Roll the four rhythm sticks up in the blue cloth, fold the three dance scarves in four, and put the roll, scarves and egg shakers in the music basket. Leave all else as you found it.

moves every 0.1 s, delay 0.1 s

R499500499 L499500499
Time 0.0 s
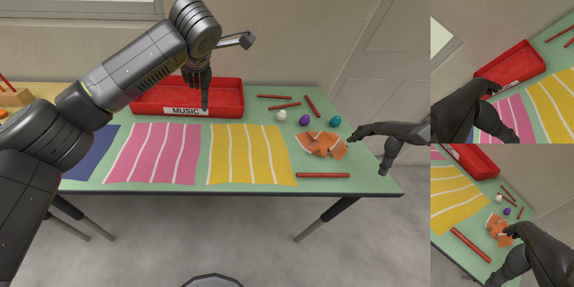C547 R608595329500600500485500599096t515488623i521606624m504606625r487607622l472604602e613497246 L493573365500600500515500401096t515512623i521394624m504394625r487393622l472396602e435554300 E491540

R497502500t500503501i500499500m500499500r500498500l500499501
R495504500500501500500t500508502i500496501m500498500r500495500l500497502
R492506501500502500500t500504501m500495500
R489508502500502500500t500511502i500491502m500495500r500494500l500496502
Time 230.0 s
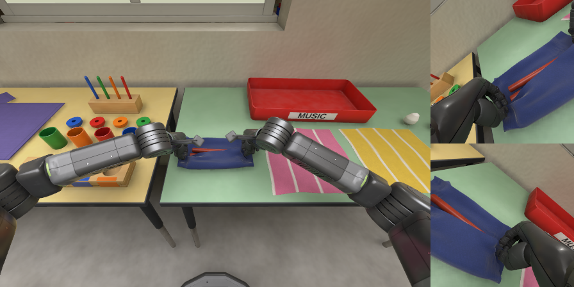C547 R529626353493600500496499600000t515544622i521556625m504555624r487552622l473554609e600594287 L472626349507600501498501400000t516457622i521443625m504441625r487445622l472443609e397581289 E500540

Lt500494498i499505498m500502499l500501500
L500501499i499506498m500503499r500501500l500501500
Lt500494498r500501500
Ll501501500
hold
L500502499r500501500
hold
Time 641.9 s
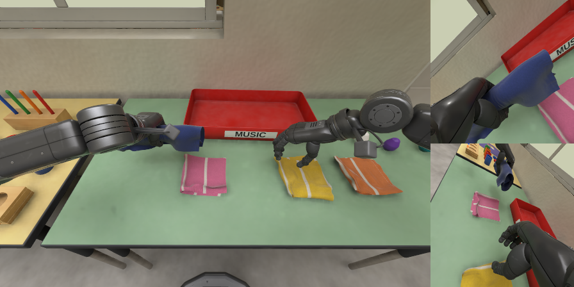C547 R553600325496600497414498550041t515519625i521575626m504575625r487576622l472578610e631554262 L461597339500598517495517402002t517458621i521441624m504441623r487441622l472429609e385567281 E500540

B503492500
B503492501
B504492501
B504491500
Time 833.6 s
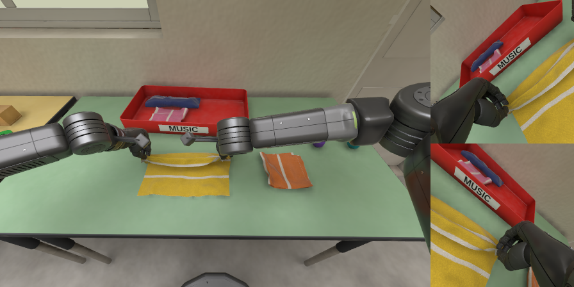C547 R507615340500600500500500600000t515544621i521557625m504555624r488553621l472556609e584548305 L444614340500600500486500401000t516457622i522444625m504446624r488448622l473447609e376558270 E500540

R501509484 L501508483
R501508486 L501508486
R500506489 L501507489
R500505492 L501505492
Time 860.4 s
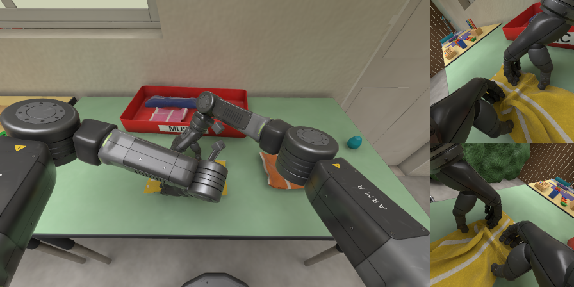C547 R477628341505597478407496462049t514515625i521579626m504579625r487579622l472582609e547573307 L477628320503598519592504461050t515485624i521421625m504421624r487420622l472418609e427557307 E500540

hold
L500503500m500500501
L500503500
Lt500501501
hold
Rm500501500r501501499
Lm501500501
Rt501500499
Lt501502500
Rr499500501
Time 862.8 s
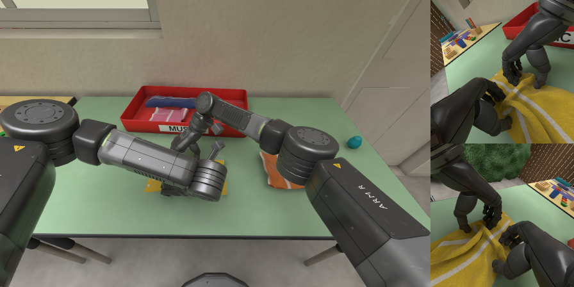C547 R477628341505598479408496462038t516522624i521573625m504576625r488574622l472574609e547573308 L477628321504598518592504461040t515479624i521425625m504423624r487427622l472425609e426558307 E500540

Rm500498500r500496500l500498500 Lt500495499l500503500
Rt500502500m500498500l500498500 Lt500494499m500502500r500502500
Rt500502500i500498500m500498500r500497500l500497500 Li500503500m500503500r500502500l500502500
R501501499r499497500 Lt500503501i500500501m499502500r500498500l500499500
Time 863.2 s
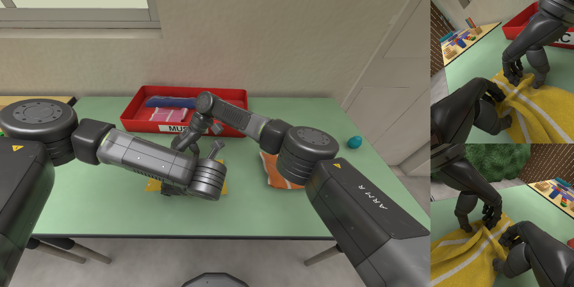C547 R477628341505598479408496462032t516525624i521570625m504573625r488570622l472571609e547573307 L477627321504598518592503461034t515475624i521428625m505424625r487429622l472427609e426557307 E500540

R501502499 L500502499t500502501i500501500m499500500r500499500l500500499
R501503499i500499500m500498500r500497500l500498500 L501503499i500501500m499502500
Rt500502500i500498500r500497500 L501504499m500505500r500501500
R501504499t500503500m500498500 Lt500498500i500502500r500503500l500502500
Ri500498500r500497500 L500503499500500501500i500502500
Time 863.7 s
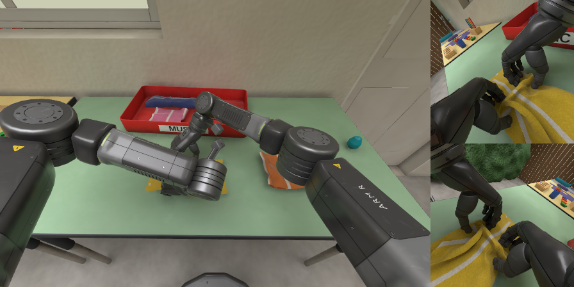C547 R477628341505598479408496462028t516526624i521568625m504571625r488567622l472568609e547573308 L477628321504598518592503461034t515477625i521430625m504425625r487429622l472427609e426558307 E500540

R501504499499501501500t499503499i500498500m500498500l500498500 Lt500497500i500503500m500504500r500503500l500503501
Ri500498500r500497500 L501504499t500497500i500503500m499504500r500503500
R502504500t500502500i500498500m500498500 L501504499500499500500t499496500i500504500m499504500r500504500l500504500
R502504500r499497500l501499500 Lm499504500
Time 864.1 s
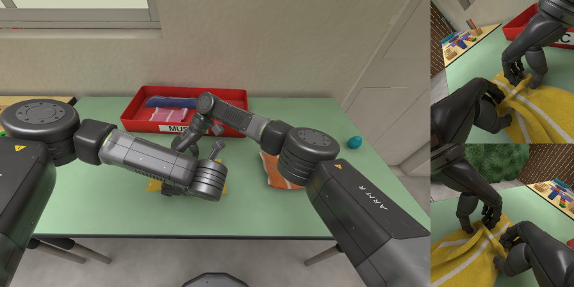C547 R476628340503598478407494463023t515529623i521566625m504569625r488566621l472567609e548574307 L477628321503598519592505461029t516475625i521432625m505428625r487432622l472430609e427558307 E500540

R502505500500500500500t500501500l501499500 L501504498500500501500t500497499m500501500r500503500l500504500
Rt500502500i500498500m500498500r500497500l500498500 Lt500494498i500503499m500502500r500503500l500503500
R502504500499501500500r500499500l500498500
Rt500502500 L501504499500499500500
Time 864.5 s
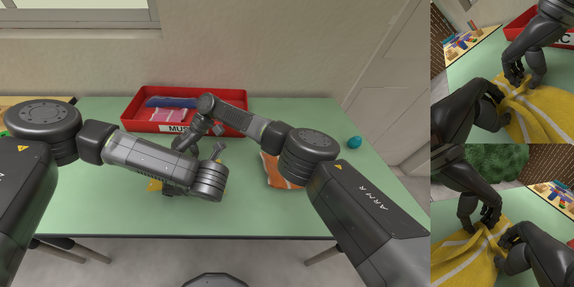C547 R476628340502598478408494462020t516531623i521564625m504568625r488564621l472565609e548574308 L477628321501598519592506461022t515469623i521436625m505428625r487436622l472435609e428558308 E500540

Rt500502500i500498500m500498500l500498500 Lt500498500
hold
Rm500498500
Rt500502500i500498500m500497500l500499500
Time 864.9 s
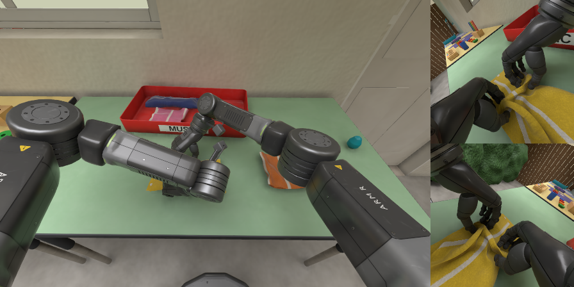C547 R476628340502597477407493463017t516533623i521562625m504567625r488564621l472562609e548574307 L477628321501598520592507462018t515467623i521437625m505429625r487437622l472435609e428558308 E500540

Rt500505499i500497499 Lt500497499i500502500m499503500
R502504501500500500500t500509497i500495498m500496499l500499500 Lt501493498i500504499m499504500
Rt500509497i499495498m500495499r500499500l500498500 L501503498500500500500i500504499l500501500
Lt500495499i500504499m500504500r500501500
R502503501500501500500t500503499 L501503498500500500500t500497499
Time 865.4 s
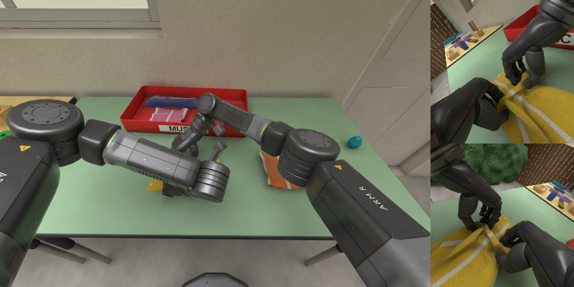C547 R476628340501597477408492463008t516539622i521559624m505565625r488564621l472561609e548574307 L477628321500598520592507462012t516462622i521440624m505430625r487437622l472435609e428558308 E500540

Lt500497499m500504499r500501500l500501500
R502503501500501500500 L501503498500499500500r500501500
Ll500501500
R502504501500501501500i500497500 L501503498500500501500m499504500r500501500
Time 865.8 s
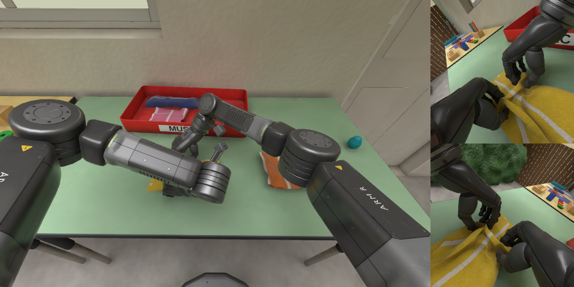C547 R476628340500597477407491463005t516541621i520559624m505564624r488563621l472560609e548575307 L477628321500598520592508462010t516461622i521441624m505431624r487438622l472437609e429558308 E500540

Li500502499
R502503501500500500500t500502500 L501503499500500500500r500501500
Ri500496499m500497500l500499500 Li500503500
Rt500503500
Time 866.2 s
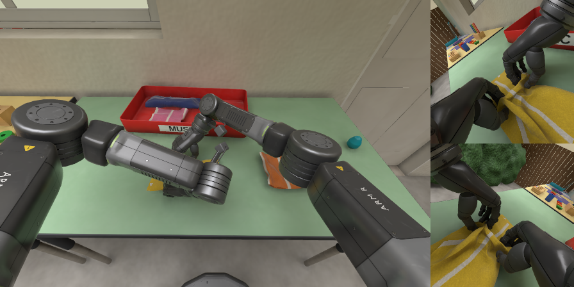C547 R476628340499597477408490463005t516541621i520558624m505563624r488563621l472560609e549575307 L477628321498598521592510462009t516461622i521441624m504432625r487438622l472437609e430558308 E500540

Rt500503499m500496500 Lr500501500
Rt500504499i500496499l500499500 Lt500496499m500503500l500501500
Rt500504498i500495498m499495499l500499500 Lt500495499i499503499m500504500r500502500
Rt500505498i500494498r500499500 Lt500494499
R502503501l500499500 Lt500494498m500504499l500501500
L500503498t500494498i500504499m500504499l500501500
R502502501 Lt500494498m500505499r500502500l500502500
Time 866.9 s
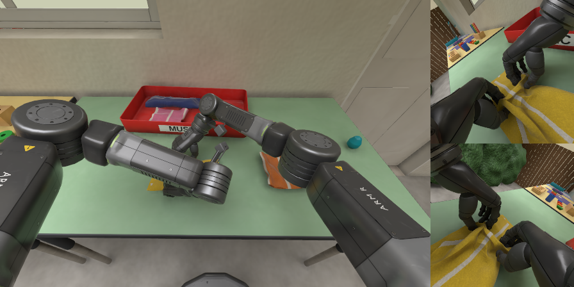C547 R476628340499597477408490463002t516542621i521558624m504560624r488563621l472558609e549575307 L477628321498598521592509462006t516460622i521443624m505433624r487440622l472438609e430558308 E500540

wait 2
Li500504499
L501503498t500494498
Lr500502499
Ll500501500e498508499
R501501501 L501502498
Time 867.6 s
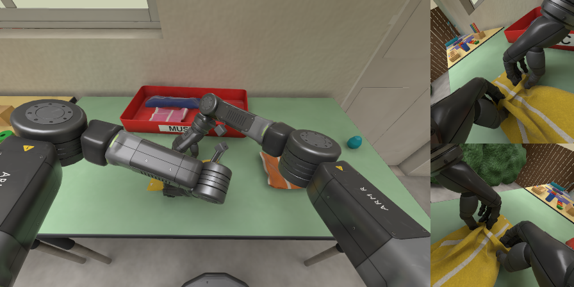C547 R477628340499597477408490463002t516542621i521558625m504559624r488563621l472558609e549575307 L477628321499598521592509462005t517459622i521444624m505435624r487441622l472440609e429558308 E500540

R501500501 L501500498
R501499500
R501498500499500499500 L500499498
R500498500498500498500 L500499498499500499500t499500500i500501499m500502500r500498500l500498500e499494500
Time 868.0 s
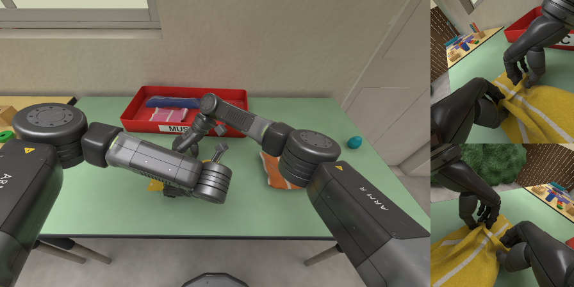C547 R477628340500597476407491463002t516542621i521558625m504559624r488563621l472558609e548575307 L477628321499598520592509462004t517459622i521443624m505437624r487442621l472441609e429560308 E500540

R499498500497500498500l501499500 Lt498509502i500494501m499498501r500493500l500493500e499491501
R499498500497500498500r500499500 L500500499499500498500t498514502i500491501m499497501r500491500l500491500
R500498500496499497500 L500500499499501498500t498513502i500491501
R500498500496499497500 Lt499511501i500491500m500493500r500493500l500492500e498495499
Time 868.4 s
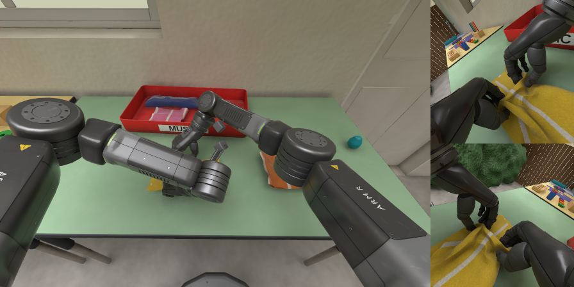C547 R477627340502596473407492463001t516542621i521558625m504559624r488562621l473557609e545574307 L477627320500598519592507462013t516466623i521439625m504435625r487437621l472435609e428557308 E500540

R499500499497500497500 L500500498499500499500t500504500i500497500m500497500r500497500l500497500
R500500499497500498500r500499500 L501499498497500500500t500507500i500493500m500493500r500493500l500493500
R500500500497499498500 L501498498496501500500t500503500i500497500m500498500r500497500l500497500e500494500
R499499500497499498500 L500497498495501501500t500508500i500493500m500493500r500493500l500493500e501489500
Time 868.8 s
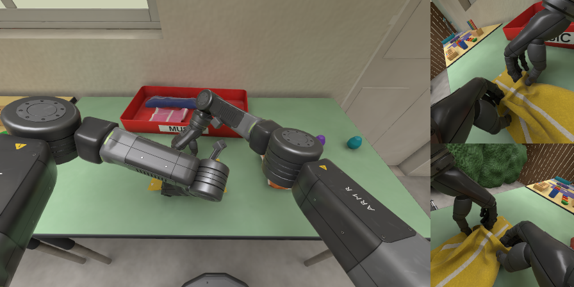C547 R477626341506594467407493463001t516542621i521558624m504559624r488561621l473557609e535572305 L477627320502599516592505461032t515477624i521430625m504429625r487429621l472427609e428556308 E500540

R499499499497500497500 L500495496494501502500t500503500i500497500m500498500r500497500l500497500
R501499498r500499500 L501495495493500502500t500507500i500493500m500494500r500493500l500493500e504488500
Re493500498 L501496496495500501500e504488501
L501498498497500501500
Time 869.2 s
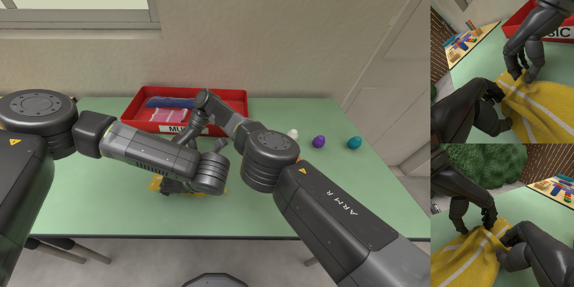C547 R477626341509593464407495463001t516542621i521558624m504559624r488560621l473557609e526570302 L477625319500600508592503460044t515483624i521423625m504424625r487423621l472421609e429551308 E500540

Ll500499500
Rr500499500 L500500499
L500500499
hold
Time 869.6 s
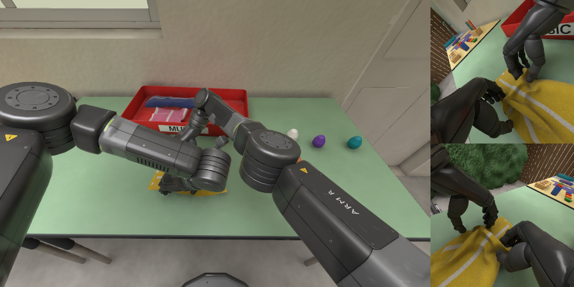C547 R477626340509593464407495463001t516542621i521558624m504559624r488560621l473557609e527570303 L477624318499600506592503460049t515485624i521421625m504421625r487420621l472418609e429550308 E500540

hold
Rr500499500
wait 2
Re496503498
Rr500499500
Re496503498
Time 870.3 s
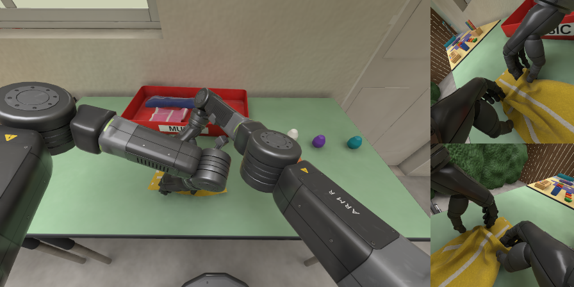C547 R477626340509593464407495463001t516542621i521558624m504559624r488558621l473557609e527570302 L477624318499600506592503460049t515485624i521421625m504421625r487420621l472418609e429550308 E500540

Re497503498 Lt500501500i500499500m500498500r500499500l500499500
R500500498e497504498 L500499498499500500500e501496500
R501500498499500499500e497506497 L500498497498500501500e503492500
Rr500499500e498506498 L501498498e503492500
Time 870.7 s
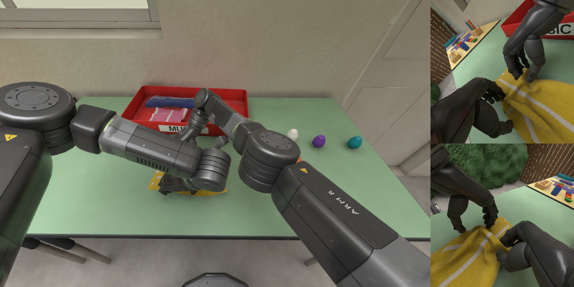C547 R477626340509593464407495463001t516542621i521558624m504559624r488558621l473557609e526570302 L477624318499600505592503460051t515486624i521420625m504420625r487420621l472418609e429550308 E500540

R503501499
hold
hold
Rr500499500
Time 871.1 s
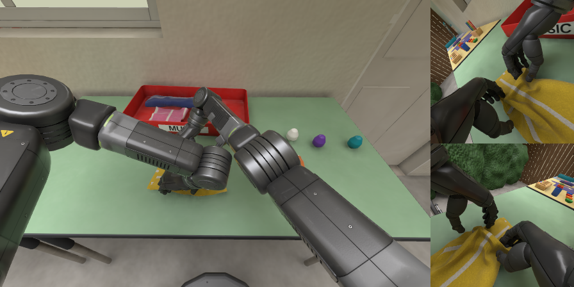C547 R477625340509593464407495463001t516542621i521558624m504559624r488557621l473557609e526571302 L477623317499600504592503460051t515486624i521420625m504420625r487420621l472417609e430547308 E500540

hold
hold
hold
Rr500499500 L500501500t500501500r500499500l500499500e501497499
Re500499499 L501502502i500499500m500499500e503494500
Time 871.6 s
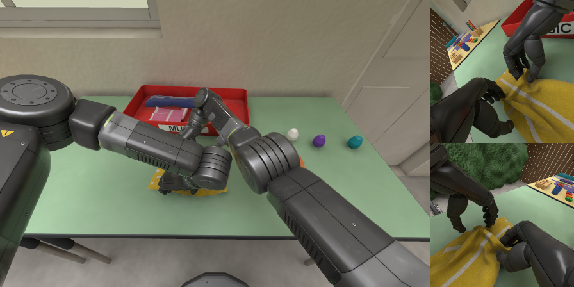C547 R477625340510593463407495463001t516542621i521558624m504559624r488556621l473557609e525571302 L477623317499600504592503460051t515486624i521420625m504420625r487420621l472417609e430547308 E500540

Rt500506499 L502504503e504496500
Re501504499 L502505503500499500500
Rt500506498i500494498r500499500 L501505502
Ri500493498m500497499l500499500 L500506500
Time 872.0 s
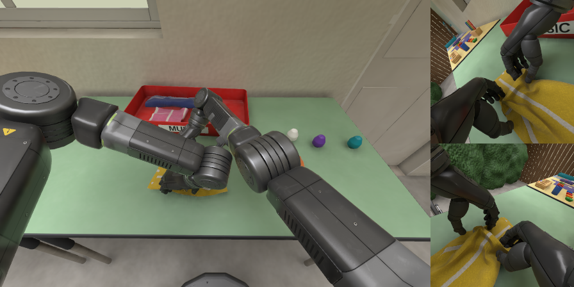C547 R477625340509593463407495463001t516542622i521558625m504559624r488556621l473557609e525572302 L477625319499600504592503461053t514487624i521419625m504419625r487419621l472417609e432547308 E500540

Rt500506497 L500506499
Rr500499499 L501504499
hold
L500501499
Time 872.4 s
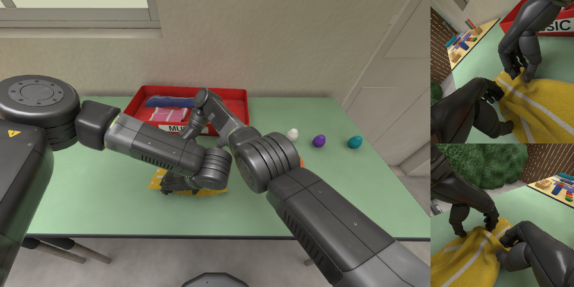C547 R477625340510593463407495463001t516541622i521557625m504558624r488555621l473556609e525571302 L477627319499600504592503461053t514487624i521419625m504419625r487419621l472416609e432548308 E500540

L500501499
hold
Rr500501500
L500501500
L500502500
L500504499
L501504499
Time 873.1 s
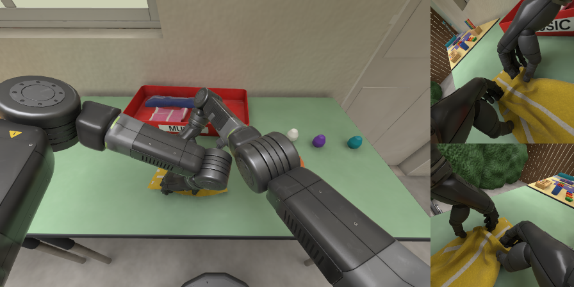C547 R477625340510593463407495463001t516541622i521557625m504558624r488555621l473556609e525571302 L477627319499600504592503461053t514487624i521419625m504419625r487419621l472416609e432548308 E500540

L501504499t501501500
L500505499
L500504499
hold
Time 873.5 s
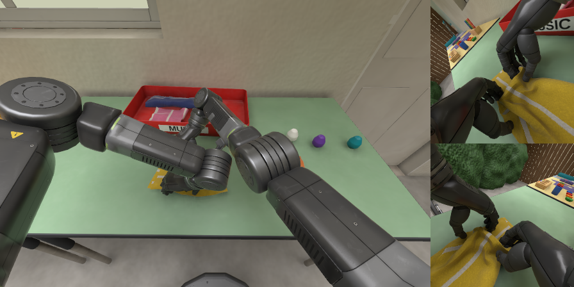C547 R477625340510593463407495463001t516541622i521557625m504558624r488555621l473556609e525571302 L477628319499600504592503461053t514487624i521419625m504419625r487419621l472416609e432549308 E500540

L500504499500500501500t501502501m501500501
L500503499
hold
Lt502502500
hold
Lm500499500
hold
Lt501500500m499500500r500502500l500502500
Lt501495500i500503500m500502500r500506500l500506500
Lt501491500i499505500m500503500
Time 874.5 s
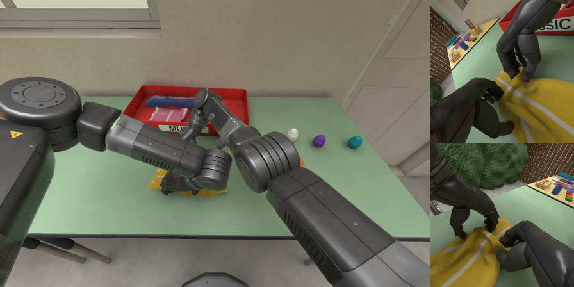C547 R477625340510593463407495463001t516541622i521557625m504558624r488555621l473556609e525571302 L477628319498600504592503461053t515487624i521419625m504419625r487420621l473418609e432548308 E500540

L501504499500500501500l500504500
Lt500491500i500504500m500503500r500503500l500503500
Lt500493499i500504500m500504500r500504500l500504500
L499503499t500493499i500504500m500504500r500504500l500504500
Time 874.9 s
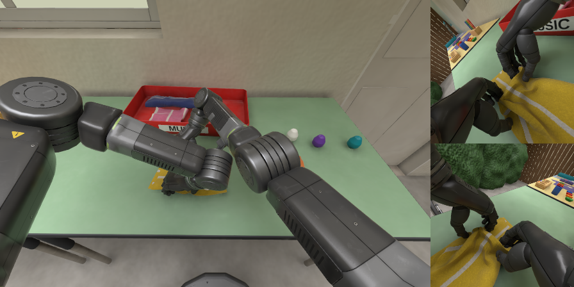C547 R477625340510593463407495463001t516541622i521557625m504558624r488555621l473556609e525571302 L478628319498600504592503460042t515480624i521425625m504422625r487425621l473423609e432549308 E500540

Lt500494499i500504500m500505500r500504500l500504500
L500503499501500501500t500495500i500504500m500504500r500503500l500503500
Lt500496500m500504500r500503500l500503500
L501504498500500501500t500496500i500503500m500504500r500503500l500503500
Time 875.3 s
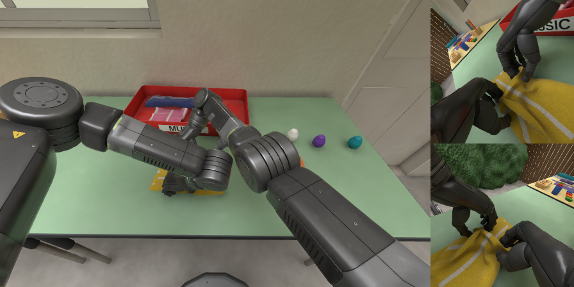C547 R477625340510593463407495463001t516541622i521557625m504558624r488555621l473556609e525571302 L477628319497600505592504460031t515474623i521429625m504427625r487430621l473428609e433549308 E500540

Lt501496499i500504499m500504500r500504500l500504500
L500504499500500501500m500504500
L499503499t500499500r500503500l500503500
Lt500501500i500499500m500502500
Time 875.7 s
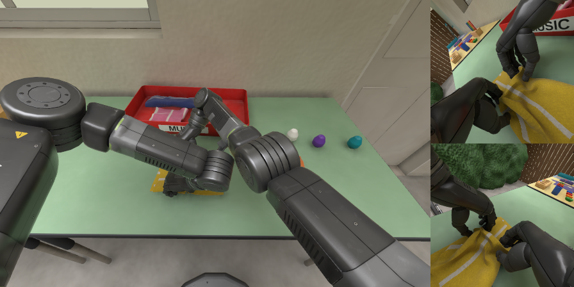C547 R477625340510593463407495463001t516541622i521557625m504558624r488555621l473556609e525571302 L477628319496600505592505460024t516471623i521434624m504430625r487435621l472433609e434549308 E500540

Lt499502501
Lt499503501l500501500
hold
Lt499500500i500501500
Lt500499500m500502500
L500504499500500501500r500501500
Li500501500
